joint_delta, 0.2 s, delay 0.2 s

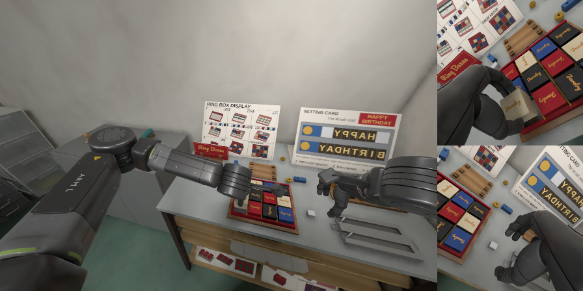R joints 112 60 -99 131 -114 78 -105, 428 -205 172, 0 0 -100, 100 -1 0, 54, tips 15 12 124, 24 81 126, 7 81 125, -10 40 66, -21 39 60. L joints 97 26 -100 118 51 -84 97, 450 32 88, 1 -1 -100, -100 1 -1, 44, tips 15 -17 124, 24 -75 125, 7 -75 125, -10 -43 56, -22 -42 50. Torso joints 257. Base. Head 15 31. Camera 115 22 544, 79 22 -58, 26 -97 -2

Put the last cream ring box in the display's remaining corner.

Rt500500500i500500500m500500500r500500500l500500500 L446557473574330536590485t501491499i500504499m500505499r500500500l500500500 B500500500
